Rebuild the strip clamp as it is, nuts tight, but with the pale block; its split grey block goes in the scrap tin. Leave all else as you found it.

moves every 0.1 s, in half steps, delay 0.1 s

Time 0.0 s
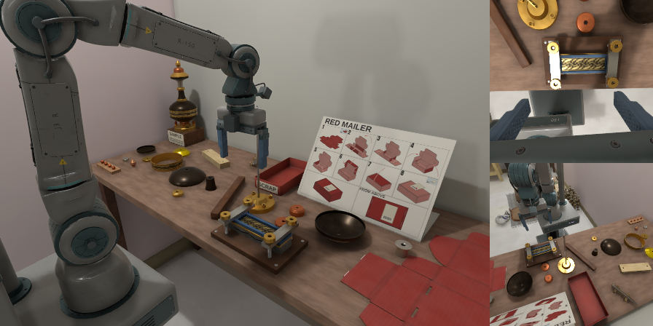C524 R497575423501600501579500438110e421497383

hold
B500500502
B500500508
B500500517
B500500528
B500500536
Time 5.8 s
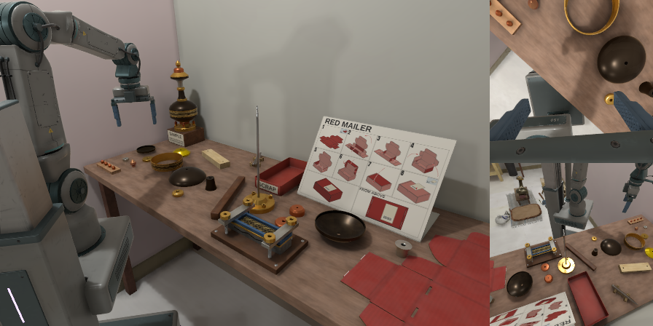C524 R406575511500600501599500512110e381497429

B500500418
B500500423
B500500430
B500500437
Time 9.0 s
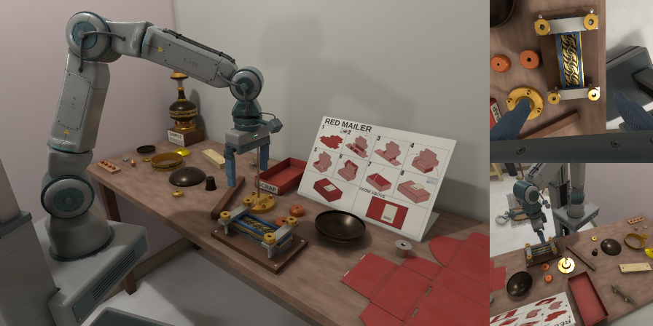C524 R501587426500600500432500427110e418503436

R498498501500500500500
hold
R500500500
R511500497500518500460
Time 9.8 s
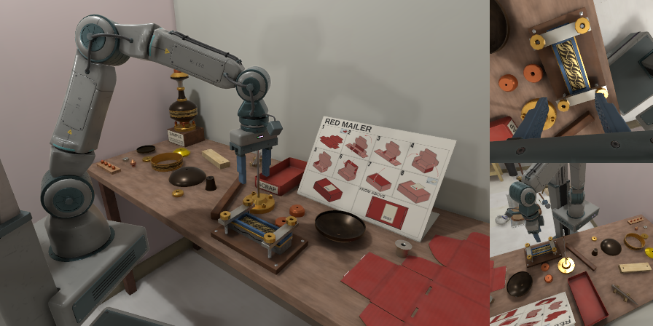C524 R506587424500600500413500451061e423506438

R563514476498618499500
R560526480498618499500
R554538480499618498500
R546548484499618498500
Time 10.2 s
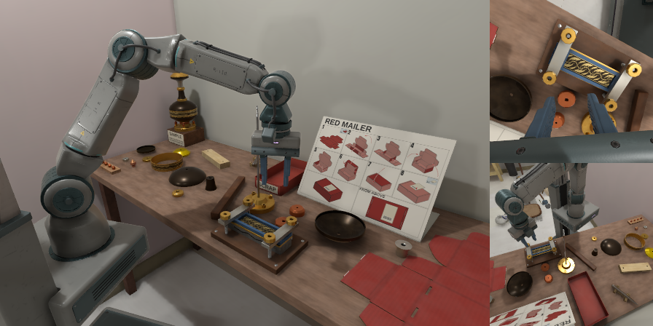C524 R519590420499600500404500529041e436515445

R535556487500618500500
R525562493500618500500
R516566494498616499500
R509560498498600499500
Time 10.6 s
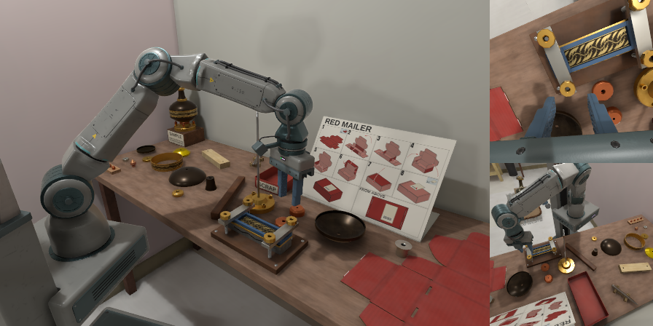C524 R527601417499600500456499590041e447525450

R502548499498572499500
R501532498500542500500
R498514499501518498500
hold
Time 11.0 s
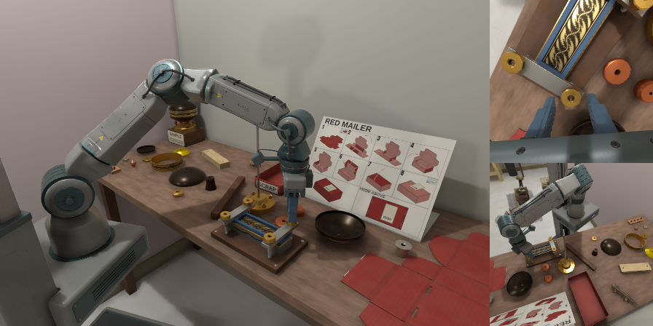C524 R528611417500600500506500600041e452532455

R500498500
hold
R500502500
R500508500
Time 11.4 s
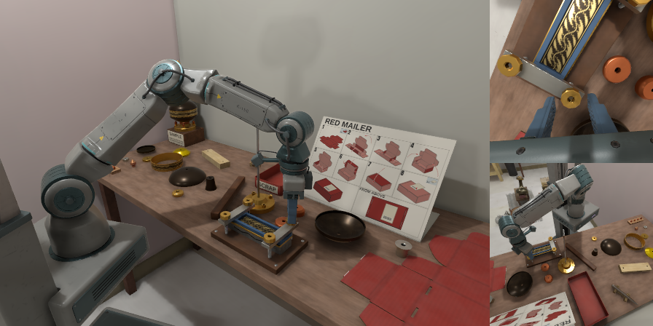C524 R528612417500600500510500599041e451532455

R500516500
R500520500499498502500
R500518500
hold
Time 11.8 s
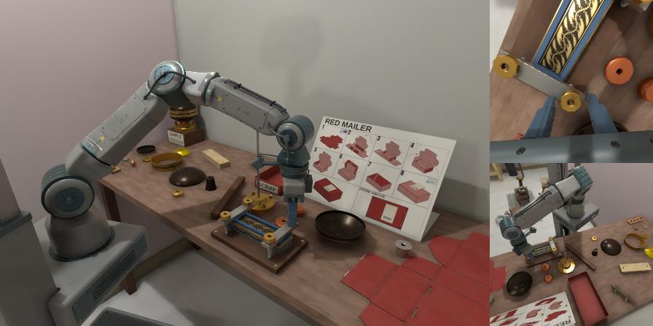C524 R528614417500600500510500600041e452533455

R501506498
hold
R500502500500500500460
hold
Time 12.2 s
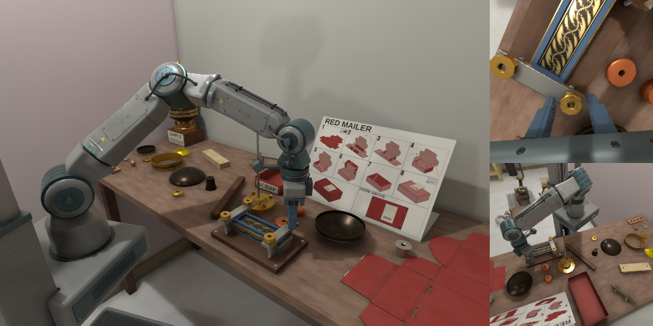C524 R528616417500600500509500600041e453534455

hold
hold
R500500500500476500500
R500500500501434498500
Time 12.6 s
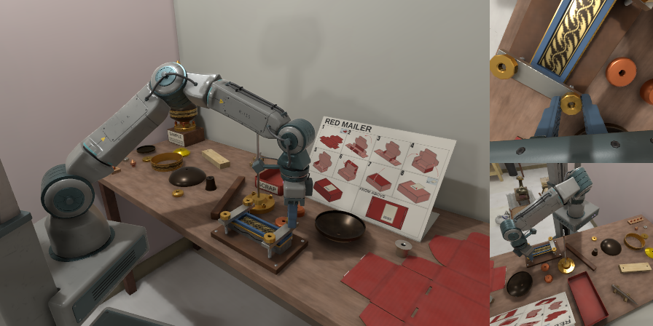C524 R528616417500600500509500600026e453534455

R500500500501400498500
R500500500500388500500
R500500500502386501500
R500500500502386501500
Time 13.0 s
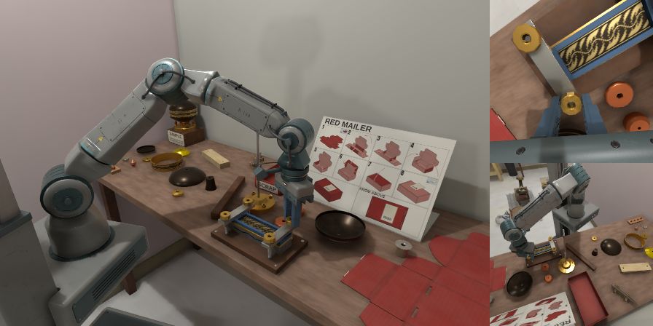C524 R528616417500600499453500588026e452530451

R500500500502386501500
R500500500502386501500
R500500500504386501500
R500500500504386501500
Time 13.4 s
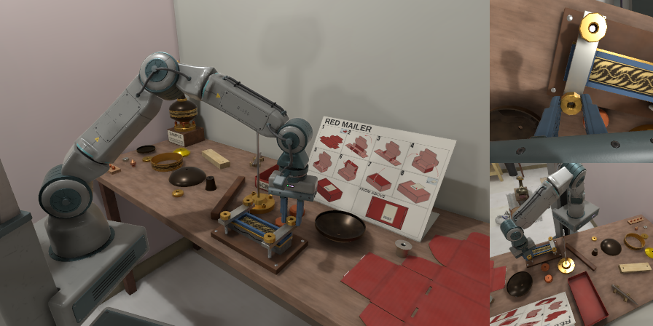C524 R528616417500600499408501538026e450526445

R500500500503386503500
R500500500501386502500
R500500500501386502500
R500500500501386502500
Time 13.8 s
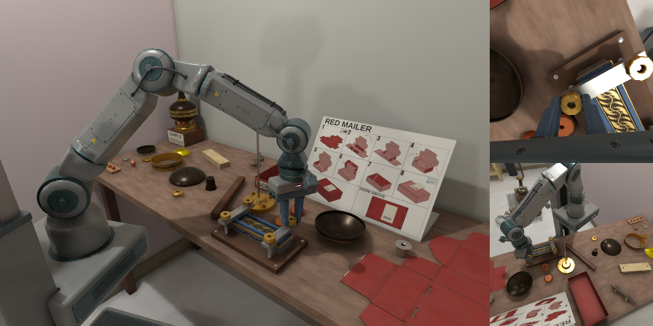C524 R528616417501600499412501452026e449523438

R502500501501386502500
R502500501501386502500
R502500501501386502500
R502500501501386502500
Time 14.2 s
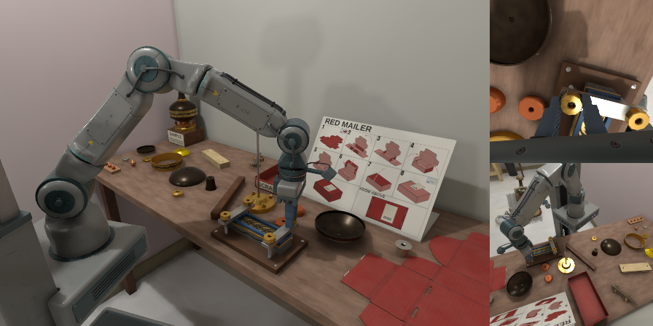C524 R528616417501600500473500404026e448521432

R502500501501386502500
R502500501501386502500
R502500501501386502500
R502500501501386502500
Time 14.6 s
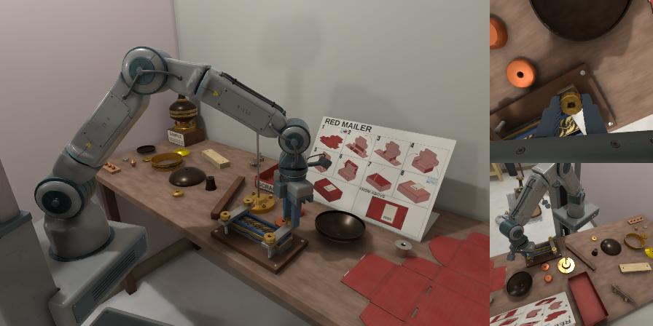C524 R528616417501600500549499413026e448520426

R501500502501386502500
R501500502501386502500
R501500502501386502500
R501500502501386502500
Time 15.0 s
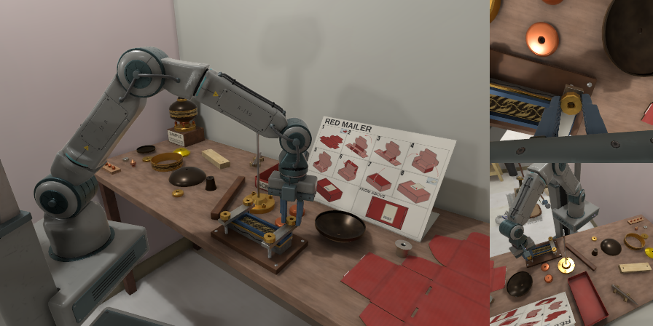C524 R528616416501600500597499474026e447520420

R501500502501386502500
R499500502501386502500
R499500502501386502500
R499500502501386502500
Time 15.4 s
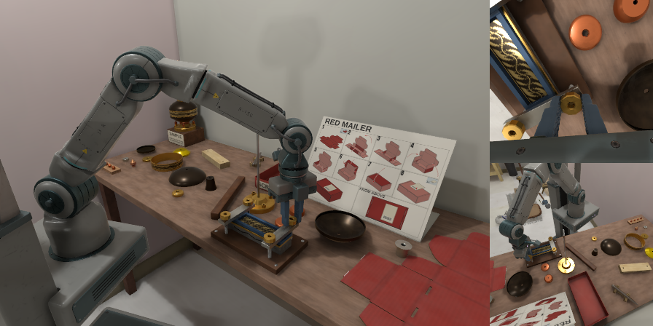C524 R528616416501600500586499551026e447520414

R499500502499388502500
R499500502499394502500
R499500502499416502500
R499500502499450502500e504508480
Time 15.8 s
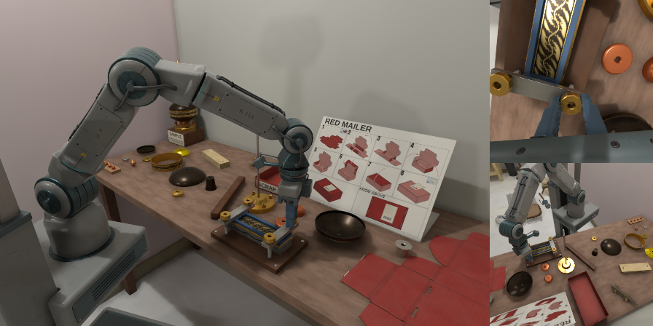C524 R528616417501600500526499596026e447521408

R499500502499478502511
hold
hold
hold
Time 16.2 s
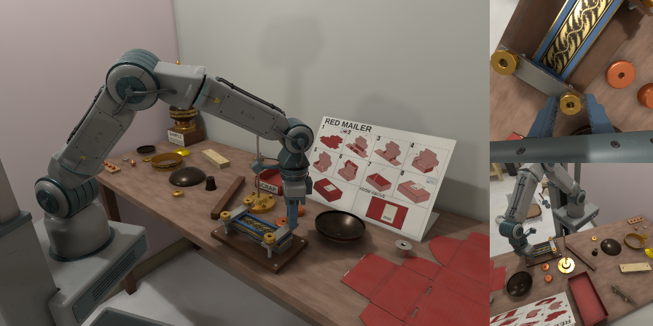C524 R528615417501600500503500600037e447522405

R499500498499524502500
R498500499499566502500
R500500500498598499500
R500498500498610499500
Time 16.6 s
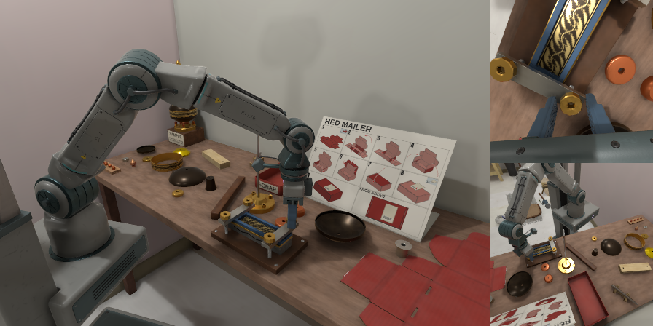C524 R528616417500600500522500598037e448522407

R500500500498612499500
R500500500500614500500
R499500502500614500500
R500500500498614499500
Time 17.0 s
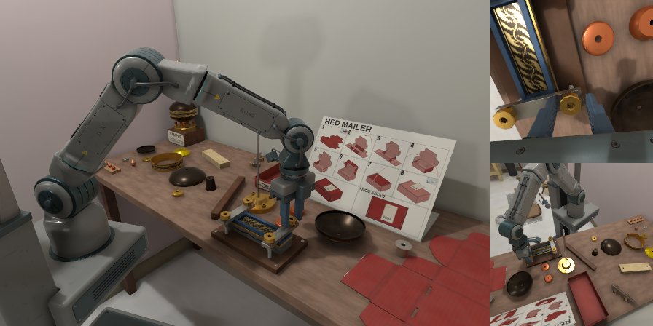C524 R528616417500600500584500554037e448521413

R500500500498612499500
R500500500498612499500
R500498500500612500500
R500500500500612500500
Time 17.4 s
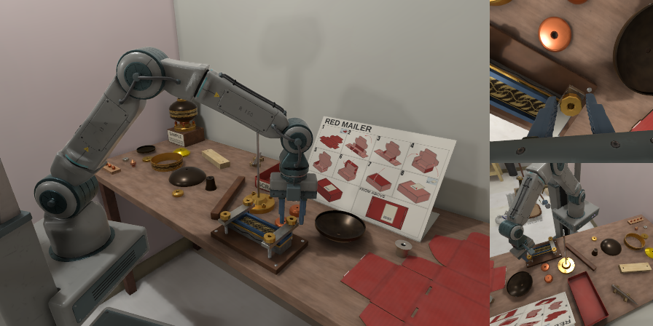C524 R528616417500600500598500479037e448520419

R500500500500614500500
R498500499498614499500
R500500500498612499500
R500500500498612499500
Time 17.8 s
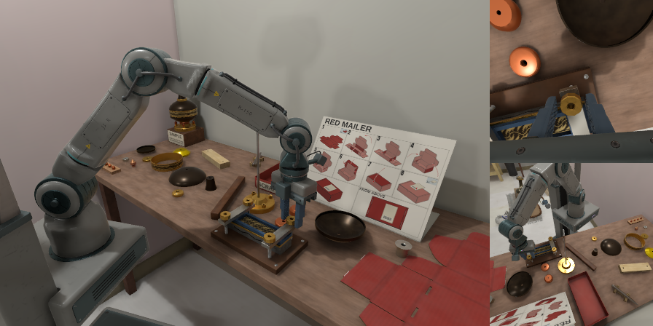C524 R528615417500600500562500421037e448521425

R500500500500612500500
R500500500500614500500
R500500500500614500500
R500500500500612500500e504506524
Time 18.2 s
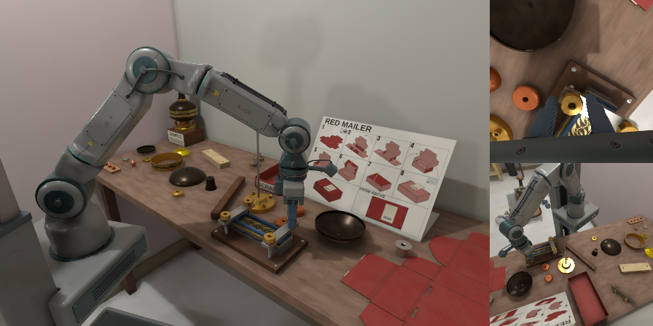C524 R528615417500600500479500402037e448522431

R498500499500612500500
R498500499500612500500
R499500502498612501500
R500500500498614501500
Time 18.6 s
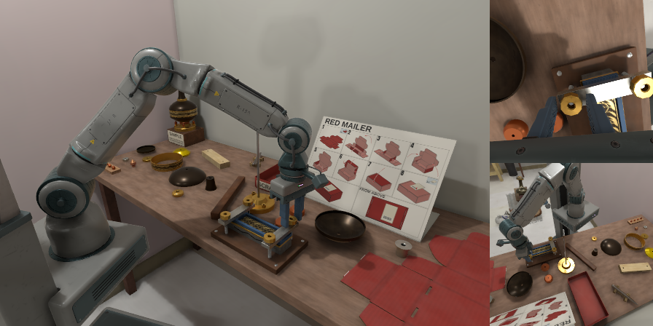C524 R528615417500600500416500446037e449523437

R500500500498614499500
R500500500501612498500
R500500500500612500500
R501500498500614500500
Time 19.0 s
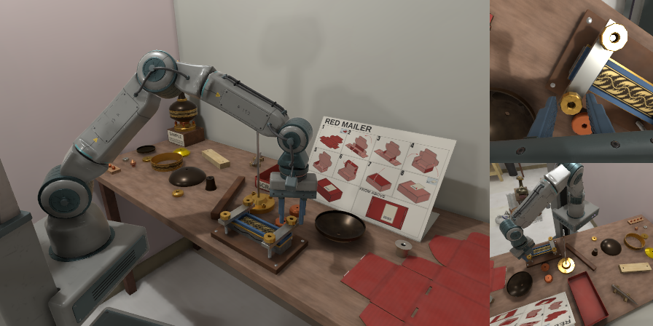C524 R528615417500600500402500521037e450525443

R500500500498614499500
R500500500498612499500
R500500500498612499500
R500500500500612500500
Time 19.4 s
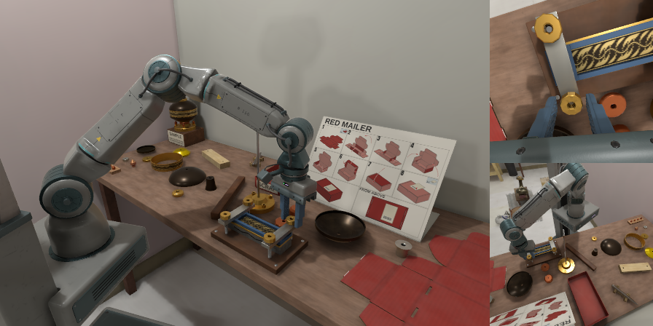C524 R528615417500600500446500584037e451529450

R500500500500590500500
R500500500500548500500
hold
hold
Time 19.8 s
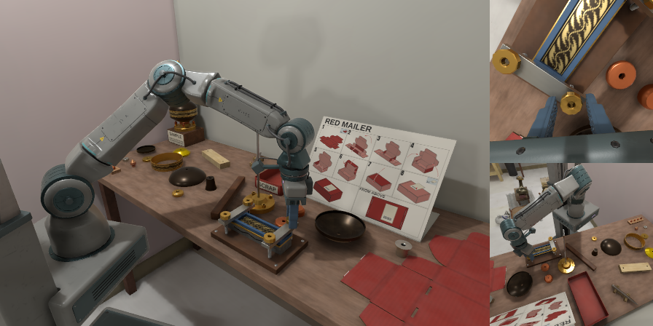C524 R528616417500600500503500600037e452532454

hold
R500500500500500500463
hold
hold
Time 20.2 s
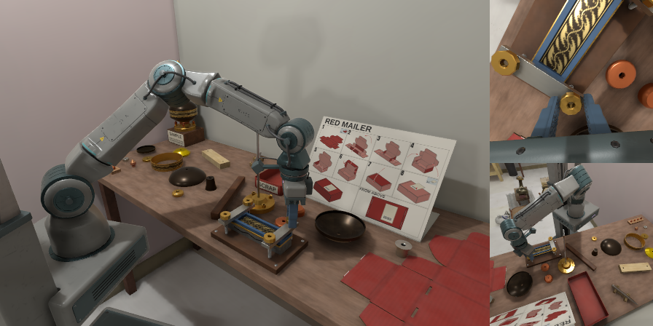C524 R528616417500600500503500600027e452532454

hold
R500500500500476500500
R500500500500434500500
R500500500500400500500
